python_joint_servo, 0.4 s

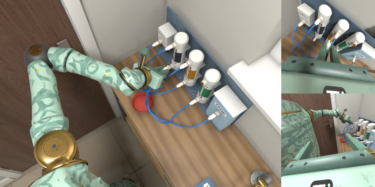R joints 28 44 -15 133 -75 75 -70, 310 -88 366, -21 98 -7, 98 21 3, 110. L joints 86 88 -85 135 60 -80 -69, 473 408 261, 72 22 -65, 42 -89 17, 14. Torso joints 330. Base. Camera 248 21 1103, 12 37 -92, 90 -43 -6
right.servo_j([0.483, 0.775, -0.257, 2.315, -1.309, 1.315, -1.218])
right.gripper.move(0.110)
left.servo_j([1.496, 1.535, -1.491, 2.353, 1.046, -1.393, -1.198])
left.gripper.move(0.014)
torso.move(0.330)
base.move(0.000, 0.000, 0.000)

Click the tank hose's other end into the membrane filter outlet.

right.servo_j([0.482, 0.775, -0.257, 2.313, -1.309, 1.315, -1.220])
left.servo_j([1.603, 1.287, -1.651, 2.291, 0.987, -1.409, -1.313])
left.gripper.move(0.000)
